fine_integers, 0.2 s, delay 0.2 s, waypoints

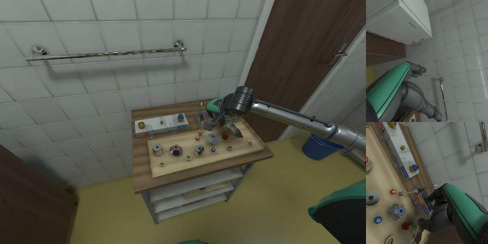R 501 -288 151, 14 -37 -92, 95 31 2, 22, tips 14 21 125, 15 73 125, 6 44 74, -10 40 66, -22 39 59. L 245 471 441, 85 -50 18, -53 -74 41, 96, tips 15 12 123, 21 -106 124, 4 -106 125, -13 -107 122, -28 -104 102. Base. Head -16 38. Camera 125 -24 549, 69 -22 -69, -27 -96 3
50079,-28771,15092,16437,22525,-3101,2241,1435,2099,12454,1493,7322,12538,645,4359,7428,-997,4041,6595,-2165,3931,5949,24541,47069,44057,16564,-917,17548,9600,1505,1197,12309,2112,-10565,12424,397,-10618,12530,-1256,-10690,12154,-2814,-10437,10222,0,0,0,-2775,6667

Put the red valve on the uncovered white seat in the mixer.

48988,-32619,9092,16357,22562,-3257,2261,1451,2092,12453,1527,7398,12566,639,4388,7385,-999,4040,6600,-2083,3831,5805,24550,47067,43975,16591,-904,17546,9600,1503,1196,12310,2112,-10563,12425,397,-10616,12531,-1257,-10692,12153,-2815,-10436,10223,-24,-37,1,-2612,6641
